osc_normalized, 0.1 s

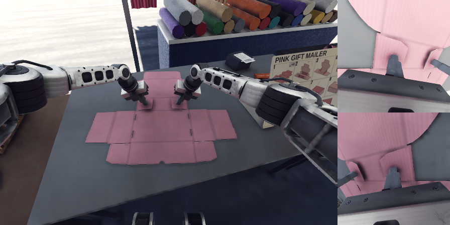R 596 -50 23, 13 34 -93, 3 -94 -34, 0. L 592 120 23, 15 -32 -93, 3 -94 33, 0. Base. Head 0 50. Camera 114 0 512, 64 0 -77, 0 -100 0

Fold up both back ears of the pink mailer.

[0.000, 0.000, 0.000, 0.000, 0.000, 0.000, 1.00, 0.000, 0.000, 0.000, 0.000, 0.000, 0.000, 1.00, 0.000, 0.000, 0.000, 0.000, 0.000]
